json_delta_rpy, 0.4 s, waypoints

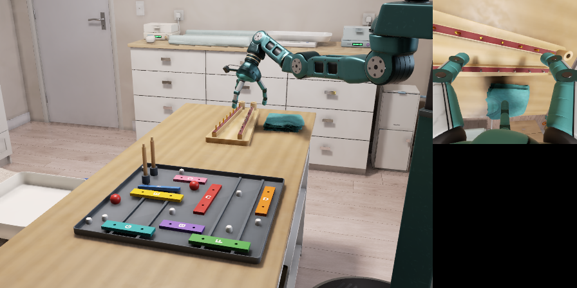R 693 -75 899, 18 -5 -98, 16 -98 8, 138, tips 0 -77 152, 67 39 152, -67 39 152. Base. Camera -476 1222 1366, 67 -65 -35, -70 -72 0

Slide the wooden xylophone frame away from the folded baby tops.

{"arm": {"position": {"x": -8.2, "y": 0.2, "z": -11.0}, "rotation": {"roll": 2.6, "pitch": 10.4, "yaw": -29.0}, "index": {"index_x": 0.0, "index_y": -0.1, "index_z": 0.1}, "middle": {"middle_x": 0.2, "middle_y": 0.3, "middle_z": 0.0}}, "base": {"forward": -0.1, "left": 0.0, "turn_left": 0.0}}
